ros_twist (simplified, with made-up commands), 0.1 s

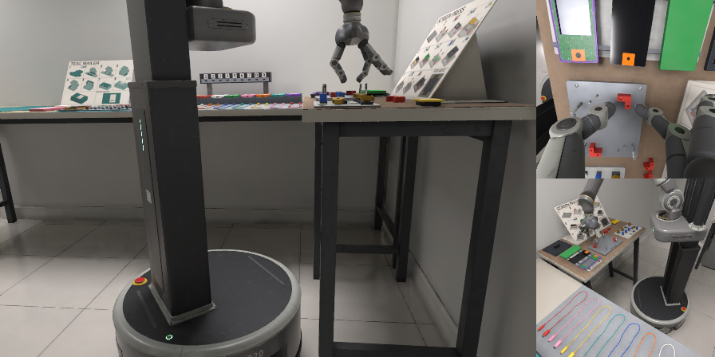R 564 -42 927, 3 -1 -100, 80 -60 3, 32, tips 0 -29 176, 30 121 160, 0 26 178, -30 121 161. Base. Camera -380 -998 909, 51 82 -26, 85 -53 -2

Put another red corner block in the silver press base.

twist: {linear: {x: -0.076, y: -0.191, z: 0.055}, angular: {x: -0.03, y: 0.05, z: 1.31}}
gripper: {position: 0.024}
thumb: {thumb_x: 0.000, thumb_y: 0.000, thumb_z: 0.000}
index: {index_x: 0.000, index_y: 0.000, index_z: 0.000}
middle: {middle_x: 0.000, middle_y: -0.010, middle_z: -0.005}
ring: {ring_x: 0.000, ring_y: 0.000, ring_z: 0.000}
cmd_vel: {linear: {x: 0.000, y: 0.000}, angular: {z: 0.00}}
